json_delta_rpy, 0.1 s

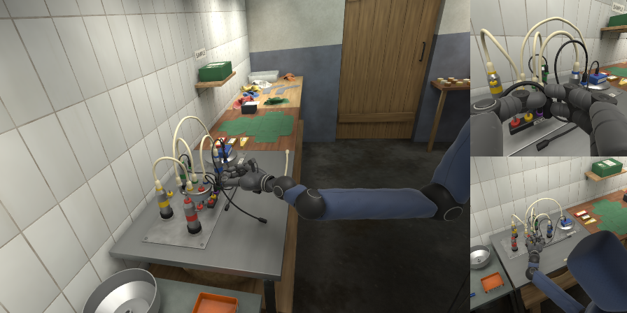R 843 -569 178, 60 -79 -14, -80 -60 -6, 1, tips 0 -15 158, 15 3 159, -15 13 160. Base. Camera 883 288 701, -8 -88 -47, -98 15 -12

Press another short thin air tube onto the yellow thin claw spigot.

{"arm": {"position": {"x": 15.8, "y": -3.6, "z": -6.8}, "rotation": {"roll": -0.8, "pitch": -1.9, "yaw": -0.5}, "grip": 0.00}}
